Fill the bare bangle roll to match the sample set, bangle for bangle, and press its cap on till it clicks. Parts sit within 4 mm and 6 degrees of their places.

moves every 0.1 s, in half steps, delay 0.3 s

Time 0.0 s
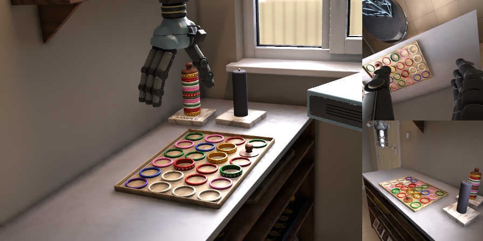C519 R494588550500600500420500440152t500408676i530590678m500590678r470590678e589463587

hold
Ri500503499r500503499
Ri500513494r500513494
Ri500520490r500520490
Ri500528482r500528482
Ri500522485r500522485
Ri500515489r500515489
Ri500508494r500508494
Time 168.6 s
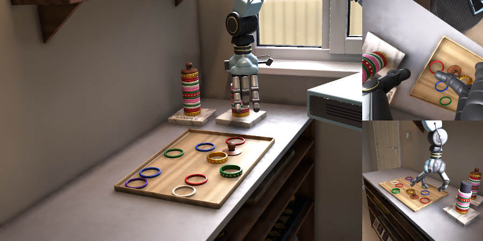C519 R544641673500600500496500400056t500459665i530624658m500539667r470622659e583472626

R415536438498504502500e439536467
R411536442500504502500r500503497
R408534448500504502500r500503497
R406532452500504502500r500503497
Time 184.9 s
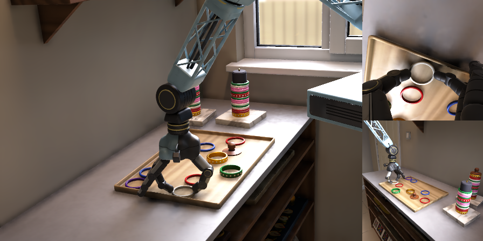C519 R490668568499600500401499513052t500461663i530613666m500536666r470612667e554506537

R502486500
Rt500509497i500493504m500488496r500494503
Ri500495503r500494503
Ri500496502r500494503
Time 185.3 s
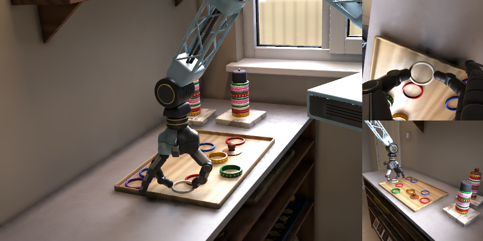C519 R490664568500600500401500513052t500461663i530606671m500536665r470605671e556504537

R500496502i500496502
R503478508
R507458517i500497501r500498501e520474506
R516440542e525460518
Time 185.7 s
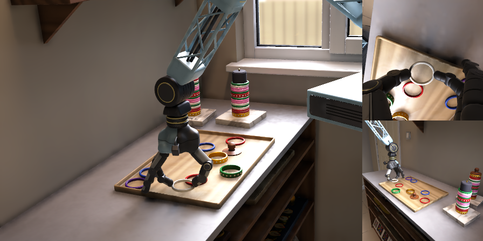C519 R490663568500600500401500513052t500461663i530601674m500536665r470598674e556503537

R525432564i500497501r500498501e527450534
R531436581e524450544
R533444587500500498500e520456548
R532450589e516462548
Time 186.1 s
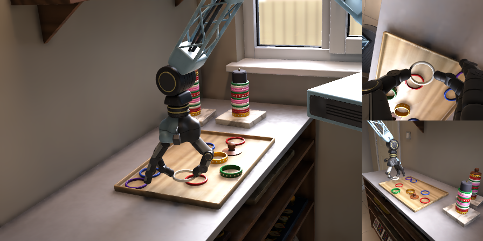C519 R492655573499600500401499513052t500461663i530597675m500536665r470596675e560498539

R534454591500500498500e516466548
R536458591e514468549
R534462593e512472549
R534464595e510474547
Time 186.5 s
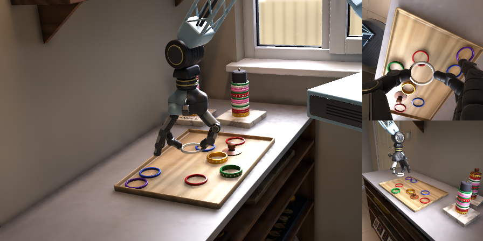C519 R498642591499600500401499513052t500461663i530595676m500536665r470595676e565487550

R536466595e510478547
R536468595e510480549
R538470598e508482549
R536470597e506484547
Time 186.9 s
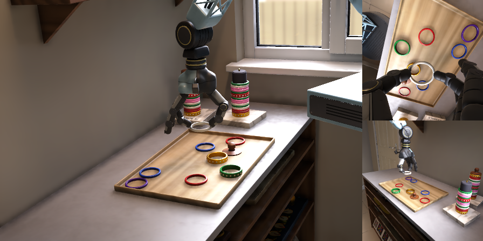C519 R506633612500600500401500513052t500461663i530595676m500536665r470595676e568480561

R536472597e504488547
R536474597e504490549
R536476597e502492548
R538476598e500496548
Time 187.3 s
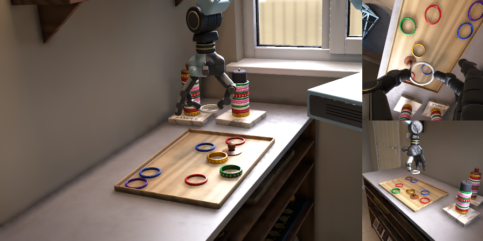C519 R514626633500600500401500512052t500461663i530595676m500536665r470595676e571476572

R538478598e498498550
R535480599500498500500e495500552
R537482600e493504552
R537484600502500500500
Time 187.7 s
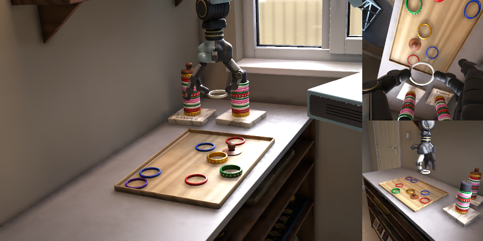C519 R522621654500600500401500512052t500461663i530595676m500536665r470595676e571474584

R537484600
R537486600
R535488601e487516557
R537490600e485520557
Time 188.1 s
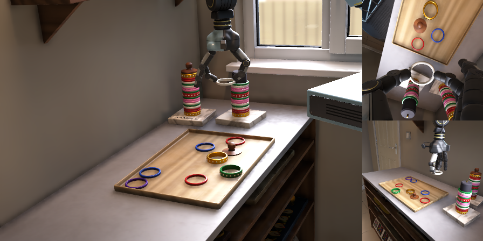C519 R530617676500600500401500511052t500461663i530595676m500536665r470595676e570474596

R536494597e489520559
R533496587e493518558
R528498573e494516550
R520498552e495512534
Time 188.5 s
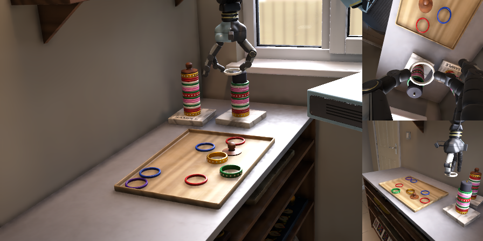C519 R538614698500600500401500512052t500461663i530595676m500536665r470595676e568477609

R513500535
R507500517
hold
hold
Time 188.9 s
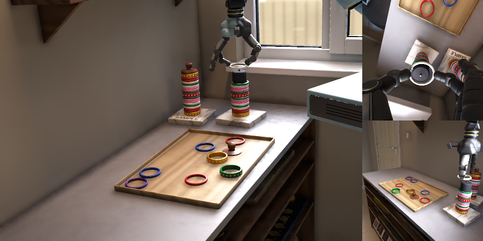C519 R544614714500600499401500512052t500461663i530595676m500536665r470595676e567481620

hold
R502500500
hold
hold
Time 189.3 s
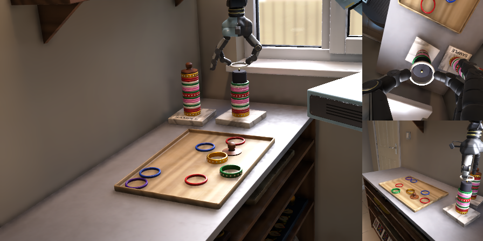C519 R545614716500600500401500512052t500461663i530595676m500536665r470595676e567482621

hold
R500506504
R501514506
R501520506
R500522502
R498526498
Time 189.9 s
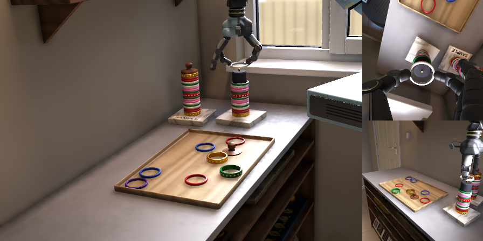C519 R545614716500600500401500512052t500461663i530595676m500536665r470595676e567482622

R498530498
R500536500
R502538500e485518513
R502534500e485516509
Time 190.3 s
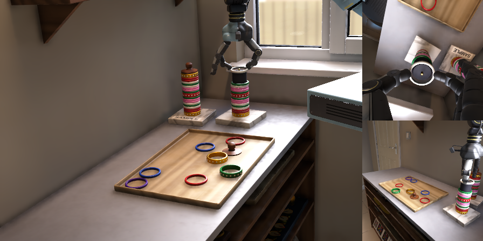C519 R545619717500600500401500512052t500461663i530595676m500536665r470595676e565484624

R500524500t500507497m500491497
R500512500t500502499m500497499
Rt500500501m500500501
R498500500t500499502m500501502
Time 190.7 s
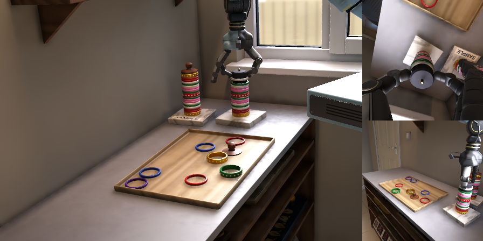C519 R545627717500600500401500512052t500461663i530595676m500536665r470595676e562487626

Rt500498503m500501503
Rt500498503m500502503
Rt500498504m500502503
Rt500499503
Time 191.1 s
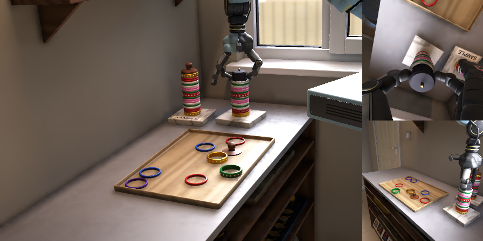C519 R545629717500600500401500512053t500460664i530595676m500537666r470595676e562488627

Rt500500501
hold
Rt500501499
Rt500501499
